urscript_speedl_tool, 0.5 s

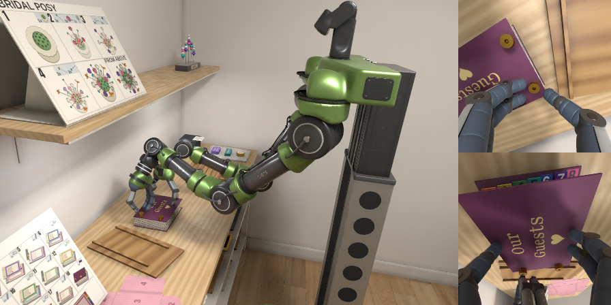R -240 696 1214, -6 91 -41, 97 -4 -22, 92, tips 0 -55 146, 12 55 146, -12 53 147. L -294 676 1118, 0 100 0, -70 0 -72, 23, tips 0 21 145, 12 -20 147, -12 -19 147. Base. Camera 760, 2 36 93, 100 -6 0

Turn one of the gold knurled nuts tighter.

speedl(in_tool([0.000, 0.000, 0.000, 0.00, 0.00, 0.00]), a=5) # right
rq_move(71) # right
set_thumb([0.000, 0.000, 0.000]) # right
set_index([0.000, 0.000, 0.000]) # right
set_middle([0.000, 0.000, 0.000]) # right
speedl(in_tool([-0.005, 0.003, 0.041, 0.00, 0.00, -0.07]), a=5) # left
rq_move(209) # left
set_thumb([0.000, 0.000, 0.000]) # left
set_index([0.000, 0.000, 0.000]) # left
set_middle([0.000, 0.000, 0.000]) # left
set_base([0.000, 0.000, 0.000])
